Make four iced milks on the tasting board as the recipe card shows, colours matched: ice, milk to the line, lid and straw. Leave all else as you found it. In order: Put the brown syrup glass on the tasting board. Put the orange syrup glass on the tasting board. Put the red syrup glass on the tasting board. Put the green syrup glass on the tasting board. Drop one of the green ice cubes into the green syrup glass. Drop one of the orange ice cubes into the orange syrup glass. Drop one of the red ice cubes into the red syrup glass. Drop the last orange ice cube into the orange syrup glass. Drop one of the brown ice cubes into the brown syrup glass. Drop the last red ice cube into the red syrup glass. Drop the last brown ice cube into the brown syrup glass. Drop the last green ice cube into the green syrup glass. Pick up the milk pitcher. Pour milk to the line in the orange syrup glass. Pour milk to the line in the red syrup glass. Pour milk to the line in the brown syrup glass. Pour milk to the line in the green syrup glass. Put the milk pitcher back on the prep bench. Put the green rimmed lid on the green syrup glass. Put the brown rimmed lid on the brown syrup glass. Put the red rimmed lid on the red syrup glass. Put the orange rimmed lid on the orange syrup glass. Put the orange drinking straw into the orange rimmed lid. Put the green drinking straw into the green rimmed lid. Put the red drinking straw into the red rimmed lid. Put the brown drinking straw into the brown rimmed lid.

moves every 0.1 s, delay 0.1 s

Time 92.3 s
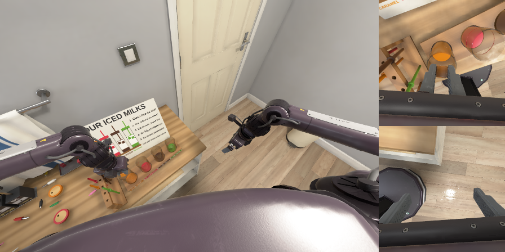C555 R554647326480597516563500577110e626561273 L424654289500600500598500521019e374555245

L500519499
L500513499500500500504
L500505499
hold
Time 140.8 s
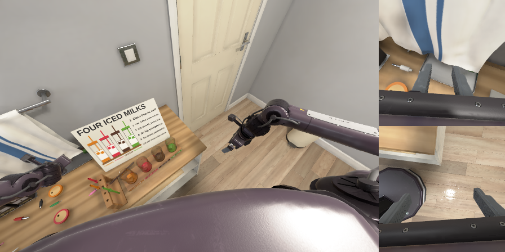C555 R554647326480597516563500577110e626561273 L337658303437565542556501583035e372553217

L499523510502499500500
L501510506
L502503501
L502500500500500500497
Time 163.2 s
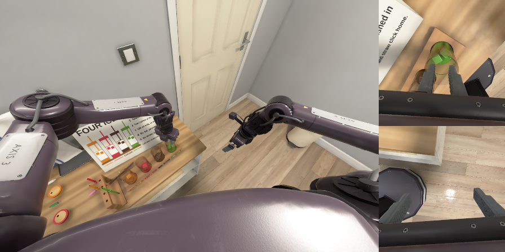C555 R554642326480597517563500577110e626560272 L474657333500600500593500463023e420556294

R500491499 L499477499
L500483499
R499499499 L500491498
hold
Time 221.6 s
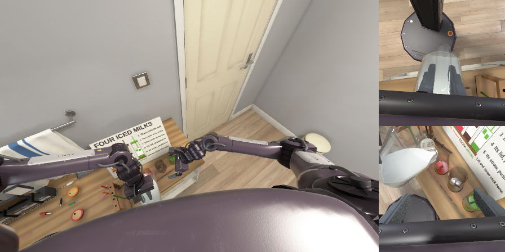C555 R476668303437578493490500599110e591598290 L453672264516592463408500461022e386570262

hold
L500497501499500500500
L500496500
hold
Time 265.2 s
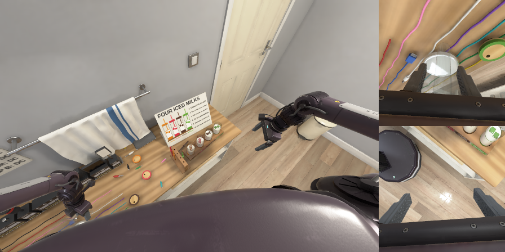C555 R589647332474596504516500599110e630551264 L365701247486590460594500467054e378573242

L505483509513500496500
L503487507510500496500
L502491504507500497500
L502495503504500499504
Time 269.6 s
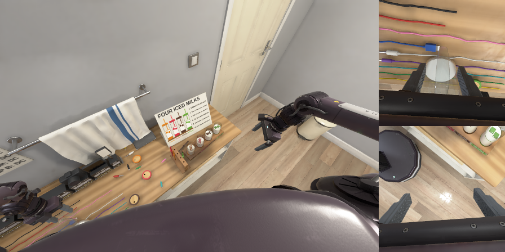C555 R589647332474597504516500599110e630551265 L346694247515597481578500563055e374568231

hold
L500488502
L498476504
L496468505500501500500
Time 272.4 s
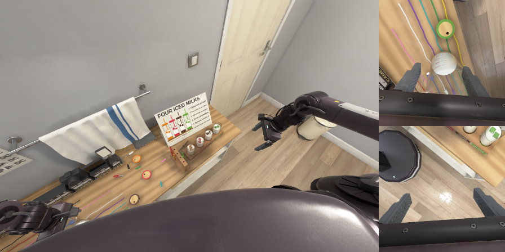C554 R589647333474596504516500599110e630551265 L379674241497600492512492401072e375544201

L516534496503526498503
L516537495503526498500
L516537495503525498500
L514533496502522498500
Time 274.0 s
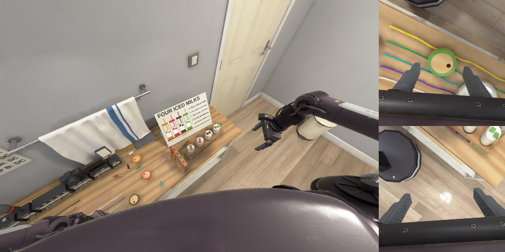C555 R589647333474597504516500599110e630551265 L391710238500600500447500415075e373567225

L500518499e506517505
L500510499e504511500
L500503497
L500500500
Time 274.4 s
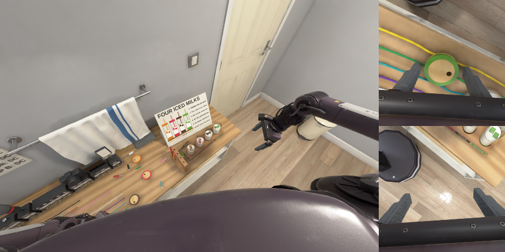C555 R589647332474596504516500599110e630551265 L391717238500600500447500415075e376574227

L500500500500500500460
L500499500500500500460
L500499499500500500460
hold
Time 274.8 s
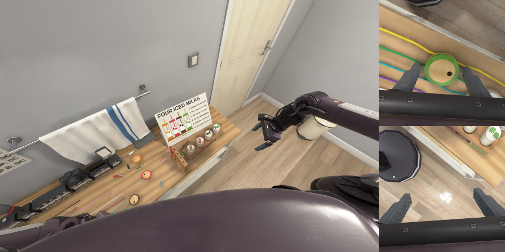C555 R589647332474596504516500599110e630551265 L391717238500600500447500415075e376574227

L500500499500500500460
L500500499500500500460
L500500499500500500490
L500500499500500500490
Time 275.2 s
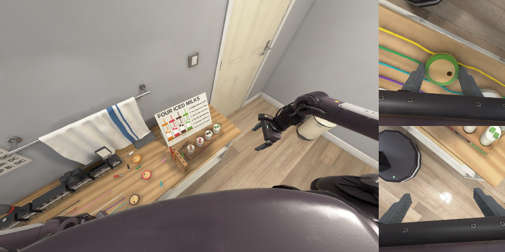C555 R589647332474596504516500599110e630551265 L391717238500600500447500415057e376574228

L500500499500500500490
hold
hold
hold
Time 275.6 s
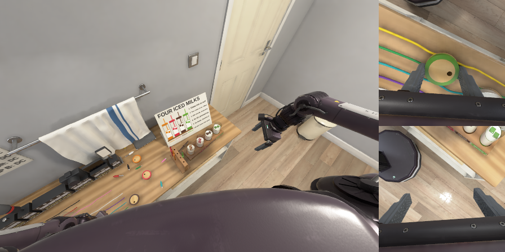C555 R589647332474596504516500599110e630551265 L391717238500600500447500415057e376574227

hold
hold
hold
hold
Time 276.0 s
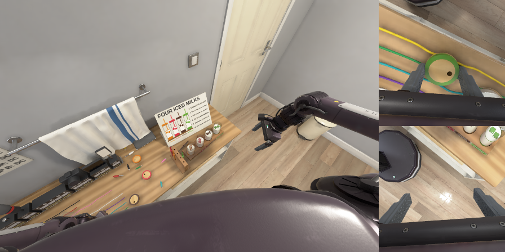C555 R589647332474596504516500599110e630551265 L391717238500600500447500415057e376574227

hold
L499501499
hold
hold
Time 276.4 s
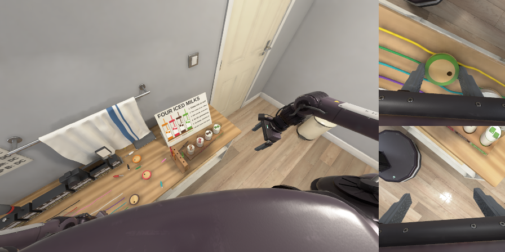C555 R589647332474596504516500599110e629551265 L391717238500600500447500415057e375574227

L500489500500499500500
L502477502500498500500
L511474514500492500500
L522476526500485500500
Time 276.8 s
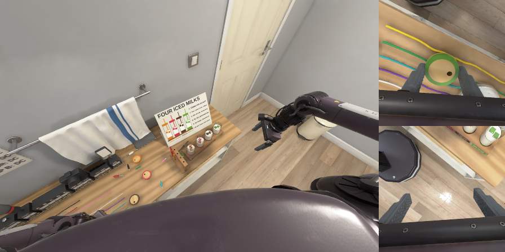C555 R589647332474597504516500599110e630551265 L392711239500600500449500414057e374570225

L529478534500481500500
L532479537500480500500
L533480538500480500500
L532481538500479500500
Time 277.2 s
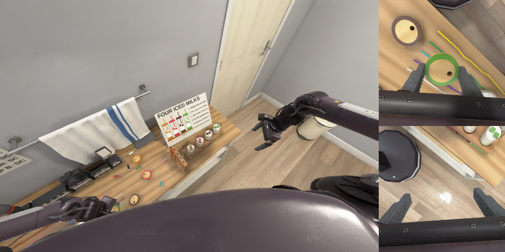C555 R589647333474596504516500599110e630551265 L404701255500600500476500403057e373567226

L532481537500479500500
L532480537500479500500
L532480538500479500500e507510529
L532480537500478500500e510511532
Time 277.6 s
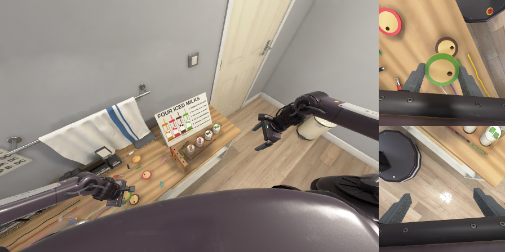C555 R589647332474596504516500599110e630551265 L418693272500600500508500400057e375571234

L531480538500478500500e512511532
L532481537500479499500
L532481537500479500500
L532480537500479500500
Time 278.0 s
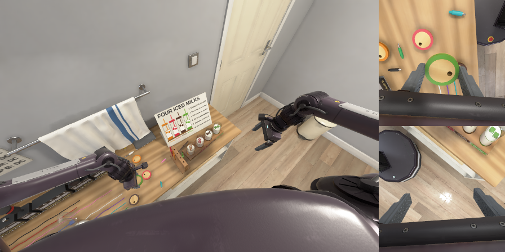C555 R589647332474596504516500599110e629551264 L432684289500600500539500408057e380576247

L531480538500479500500
L531480537500478500500
L532480537500478500500
L532480537500479500500e530497539
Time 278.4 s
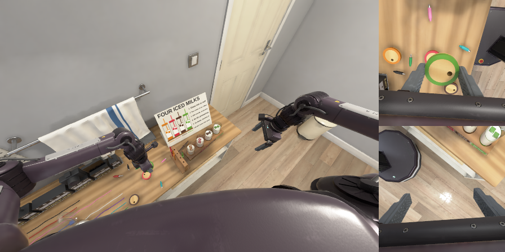C555 R589647332474596504516500599110e629551264 L446675306500600500567500426057e389580262

L532480537500479500500e531484543
L531480537500479500500e533477542
L529481535500480500500e534476537
L527482532500482500500e533475531
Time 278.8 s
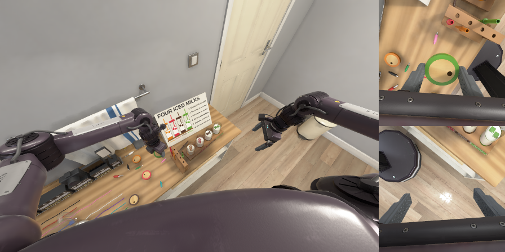C555 R589647332474596504516500599110e629551264 L460667323500600499587500450057e403575279

L520486524501486500500e527479523
L513490516501490500500e519489513
L505494507e511498506
L501498501500499499500e504499502
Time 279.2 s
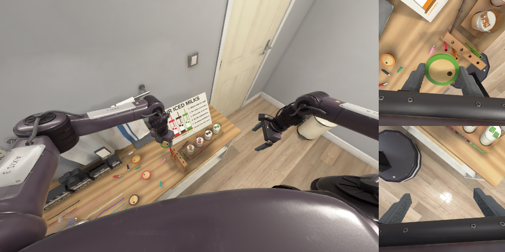C555 R589647332474596504516500599110e629551263 L468662333499600500595500468057e413567289

hold
L499499498
hold
B500499500
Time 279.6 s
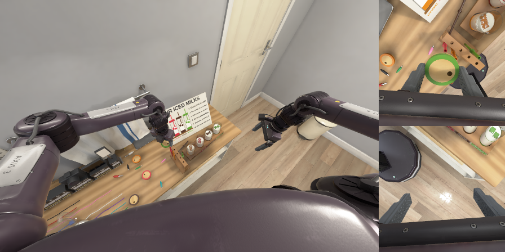C555 R589647332474596504516500599110e629551264 L468661333500600500595500468057e414566290

B501496500
B503489499
B506481499
B508473499
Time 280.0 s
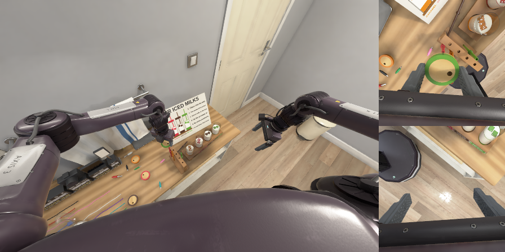C555 R590647332474597504516500599110e630551264 L469661333501600500595499468057e415567290

L503500501 B510466498
B511459497
B513454497
B514451497
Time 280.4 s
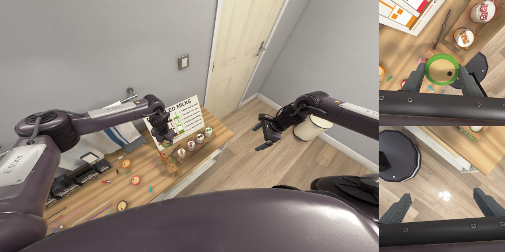C555 R589647332474597504516500599110e627551263 L469662333500600500595500468057e413567289

B515448497
B515446497
B515445497
B515446497
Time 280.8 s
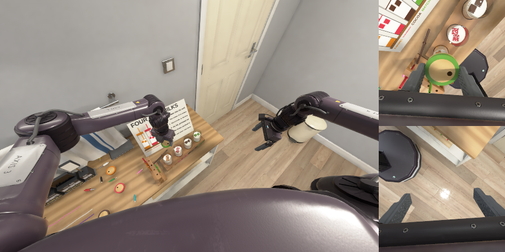C555 R589647332474596504516500599110e627551262 L468661333500600500595500468057e412567288

B515447497
B514450497
B513455498
B512460498
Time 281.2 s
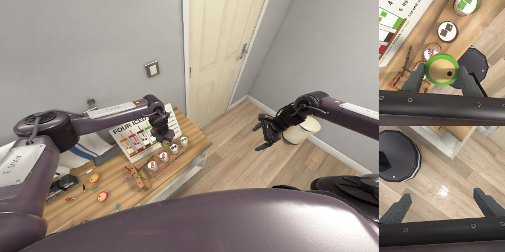C555 R588647332474596504516500599110e626551262 L468661333500600500595500468057e411566288

B510465498
B508472498
B506480499
B503487499
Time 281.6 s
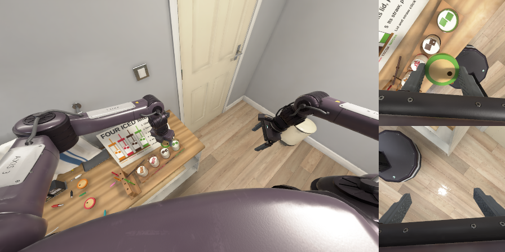C555 R588647331474596504516500599110e627551262 L467661332500600500595500468057e411566288

hold
hold
hold
hold
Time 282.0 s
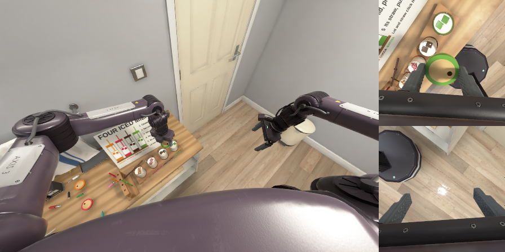C555 R588647332474596504516500599110e629551263 L468661333500600500595500468057e413566289

hold
hold
hold
hold
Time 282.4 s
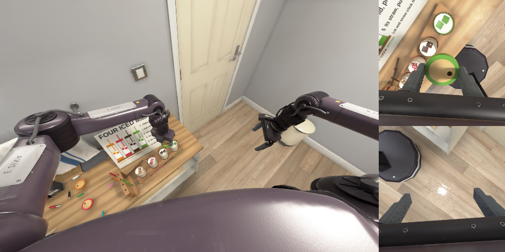C555 R589647332474596504516500599110e629551263 L468661333500600500595500468057e414567290

hold
hold
hold
R500505499e499508503 L500505499e503506501
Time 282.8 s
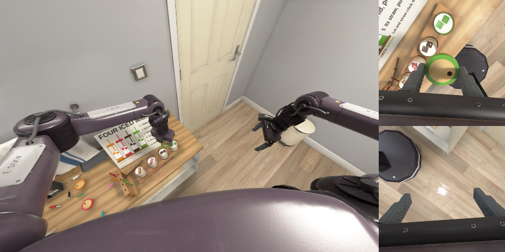C555 R589647332474596504516500599110e629551264 L468661333500600500595500468057e414567290

R500513499e499516503 L500513499e503514501
R499520499e499522503 L500520498e503520501
R499522499e499524503 L499522499e503521501
R499521498e499523503 L499521499e503521501
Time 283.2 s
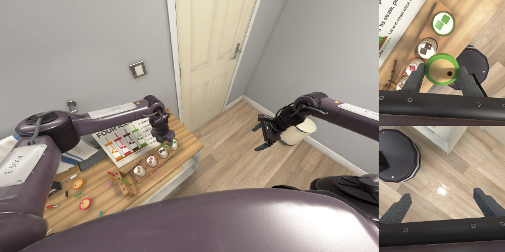C555 R589648332474596504516500599110e629550264 L468662333500600500595500468057e414566290

R499515498e500521501 L499516498e502519501
R499507498e500514501 L499508498e501512501
hold
hold
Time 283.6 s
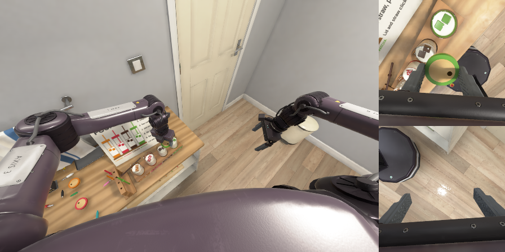C555 R589647332474596504516500599110e629551263 L468661333500600500595500468057e414567289

hold
hold
L502504509
R499499499 L506509519
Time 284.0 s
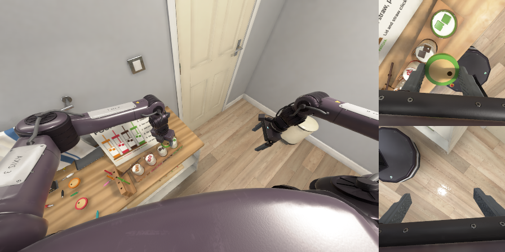C555 R589647332474596504516500599110e629551264 L468662334500600500595500468057e414567290

L509514528
L510516532
L508513527
L505508519
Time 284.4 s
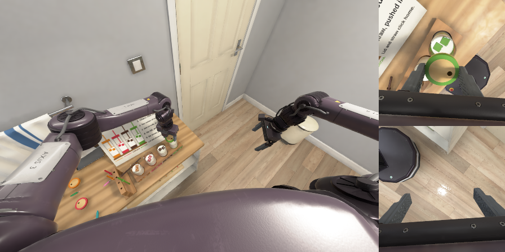C555 R589647332474596504516500599110e629551263 L472668346500600499595500468057e427569294

L502503508
hold
L498499498
hold
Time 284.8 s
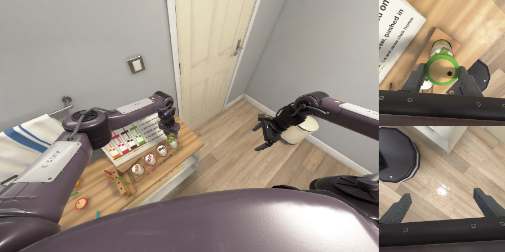C555 R589647332474596504516500599110e629551263 L473670350500600500595500468057e434570295

L500500499501500500500
L500502499504500499500
L499504499507500497500
L498505499509500496500
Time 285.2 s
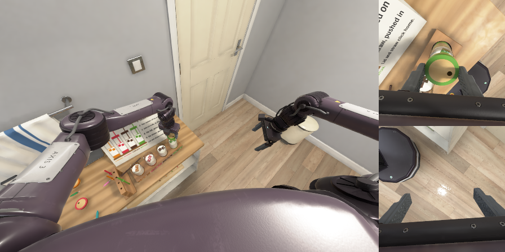C555 R589647332474596504516500599110e629551263 L473671350501600504595500468057e432571294

L498505499510500496500
L500506499508500497500
L500506498
L500504497
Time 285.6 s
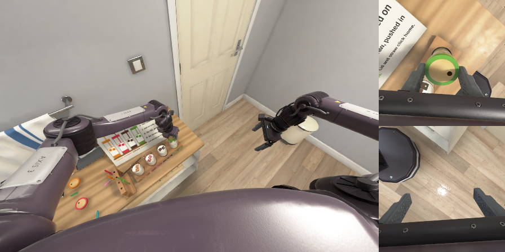C555 R589647332474596504516500599110e630551264 L474674350506599516595500468057e423573291

L498503496
L497502495498500501500
L497501496495500502500
L499500498493500503500
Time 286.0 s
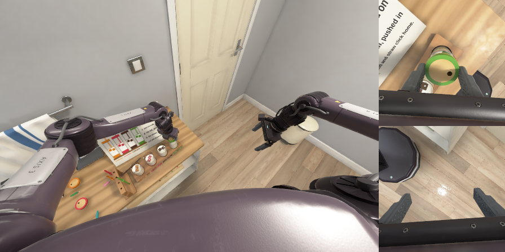C555 R589647332474596504516500599110e629551264 L473675349505599513595500468057e422574291

L500500500491500503500
L500501501492500503500
L500501500494500503500
L500500499
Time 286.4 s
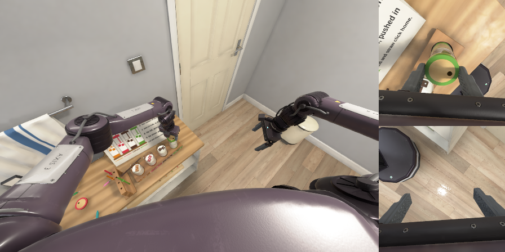C555 R589647332474596504516500599110e629551263 L473676350500600501595500468057e433574293

hold
hold
hold
hold
